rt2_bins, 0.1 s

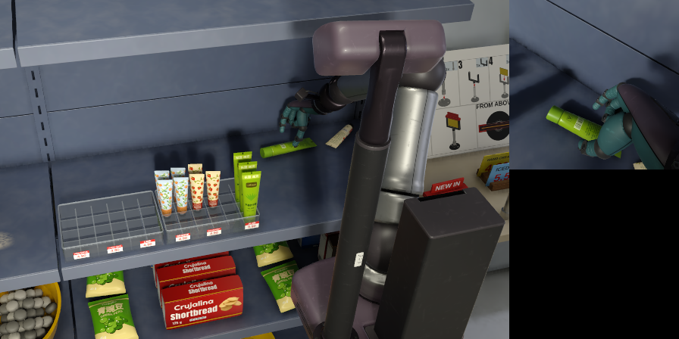R 626 7 903, -6 30 -95, 98 18 0, 38, tips 15 10 125, 15 83 126, 6 43 74, -10 40 66, -21 39 60. Base. Camera -769 577 1967, 74 -25 -62, -29 -96 4

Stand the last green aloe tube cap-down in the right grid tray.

0 128 128 126 128 128 128 160 128 130 128 128 126 128 128 128 128 128 128 128 128 128 128 128 128 128
